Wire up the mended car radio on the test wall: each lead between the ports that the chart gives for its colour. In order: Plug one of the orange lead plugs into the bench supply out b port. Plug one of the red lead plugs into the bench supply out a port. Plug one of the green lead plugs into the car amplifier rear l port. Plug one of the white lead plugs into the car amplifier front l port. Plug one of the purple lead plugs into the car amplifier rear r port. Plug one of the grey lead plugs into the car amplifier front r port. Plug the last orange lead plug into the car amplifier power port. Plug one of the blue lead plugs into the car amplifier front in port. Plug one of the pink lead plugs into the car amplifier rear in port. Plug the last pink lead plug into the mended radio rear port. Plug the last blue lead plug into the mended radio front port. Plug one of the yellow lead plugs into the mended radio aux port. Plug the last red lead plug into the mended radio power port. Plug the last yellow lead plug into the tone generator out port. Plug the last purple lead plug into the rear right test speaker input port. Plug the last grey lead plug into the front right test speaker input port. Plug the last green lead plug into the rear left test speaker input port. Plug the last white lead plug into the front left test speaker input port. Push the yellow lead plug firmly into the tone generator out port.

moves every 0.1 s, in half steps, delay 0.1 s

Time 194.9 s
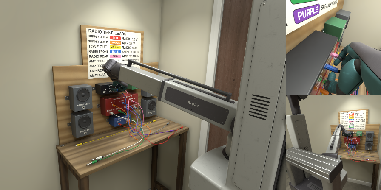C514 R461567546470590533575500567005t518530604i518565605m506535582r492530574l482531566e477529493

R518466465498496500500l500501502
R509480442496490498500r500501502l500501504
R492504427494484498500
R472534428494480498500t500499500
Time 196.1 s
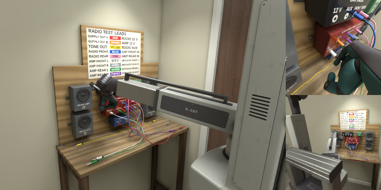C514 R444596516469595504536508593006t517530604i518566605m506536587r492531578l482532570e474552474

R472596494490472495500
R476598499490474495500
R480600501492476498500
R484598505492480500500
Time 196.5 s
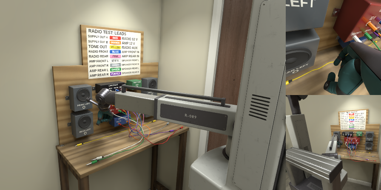C514 R438615514472596493519513597006t517530604i518566605m506536587r492531578l482532570e472565477

R485592511494484498500
R483570521496490498500
R479548527498494500500
R476530529
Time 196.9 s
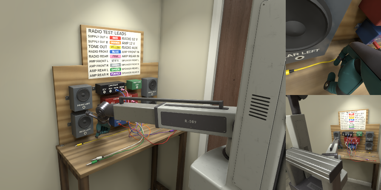C514 R433636517475596485506517598006t517530604i518566605m506536587r492531578l482532570e468583484

R479522527
R487520517
R498520506
R508516494
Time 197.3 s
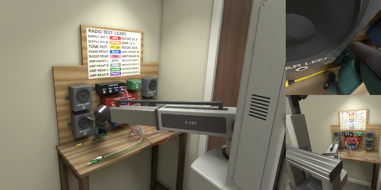C514 R429641521475596484505517598006t517530604i518566605m506536587r492531578l482532570e465586487

R517510485
R525504475
R530500468
R534500464
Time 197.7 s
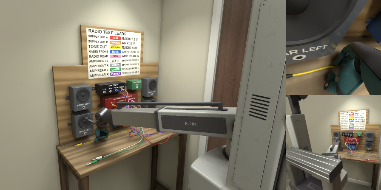C514 R433644517475596485505517598006t517530604i518565605m506536587r492531578l482532570e470588482

R534500464
R528500471
R521500481
R511500491
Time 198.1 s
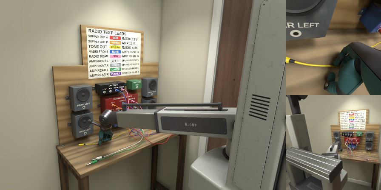C514 R440644509475596485505517598006t517530604i518565605m506536587r492531578l482532570e476588476

R504500498
hold
hold
R504500498
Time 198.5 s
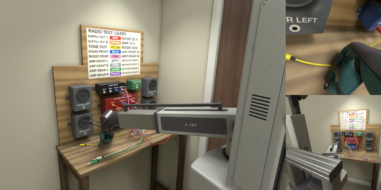C514 R441644508475596485505517598006t517530604i518565605m506536587r492531578l482532570e477588475

R508500492
R515500487
R519500483
R517500485
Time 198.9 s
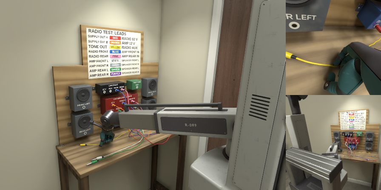C514 R442644506475596485505517598006t517530604i518565605m506536587r492531578l482532570e478588473

R511500489
hold
R502500500
hold
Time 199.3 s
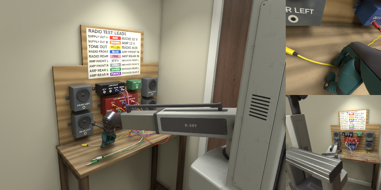C514 R445644504475596485505517598006t517530604i518566605m506536587r492531578l482532570e481588471

hold
R500496502
R498488502
R494476500500502502500
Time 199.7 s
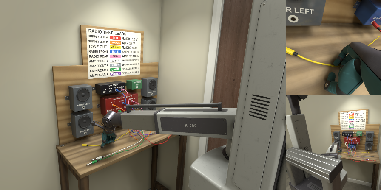C514 R445643504475596485505517598006t517530604i518566605m506536587r492531578l482532570e481587471

R488468497502502504500i500499500
R474464493504504508500t500501500
R462466490507506512500
R451474489509508517500
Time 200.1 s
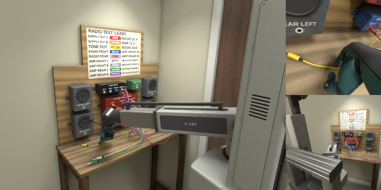C514 R440636502470595488507515599005t518530604i518565605m506536587r492531578l482532570e478582468

R442482491511510521500
R444492497511510521500
R452500503509508517500
R466504508505506512500
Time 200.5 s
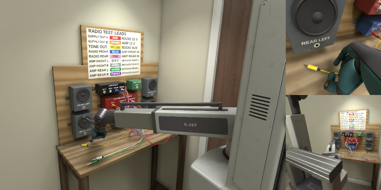C514 R427633501457590498512509599005t518531604i518565605m506536587r492531578l482532570e471584463

R477506509504502508500
hold
hold
hold
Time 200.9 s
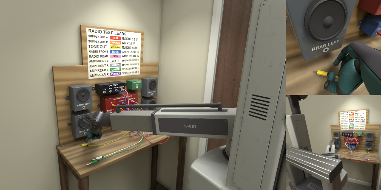C514 R423633502453588501514507599005t518531604i518565605m506536587r492531578l482532570e469586463

R492510504
R484520503500502500500
R476532503
R474538503
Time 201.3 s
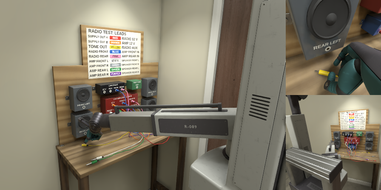C514 R420637502453588501515507599005t518531604i518565605m506536587r492531578l482532570e465589463

R482536503
R494532504
R500520502
R502510502
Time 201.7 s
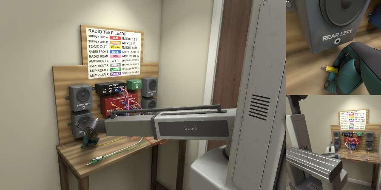C514 R417644503453588501515507599005t518531604i518565605m506536587r492531578l482532570e462595464

R502510500i500501501
hold
Rt500503500i500498501
Rt500505500i500497501
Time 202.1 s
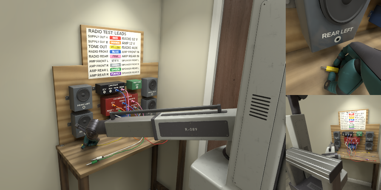C514 R417644503453588501515506599004t517531604i519564603m506536587r492531578l482532570e462595464

Ri500497501
Ri500497501
Rt500502500i500496500
Rt500503498i500496499
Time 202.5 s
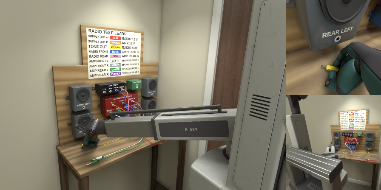C514 R417644503453588501515506599000t518535604i519559603m506536587r492531578l482532570e462595464

Rt502516491i503486491m500499497r500499496l501499498
Rt503526481i505478481m500498496l501499496
R500502502t504529478i507476478m500498496r500499496
R500496504t504529477i506478480m500498496r500499496l501499496
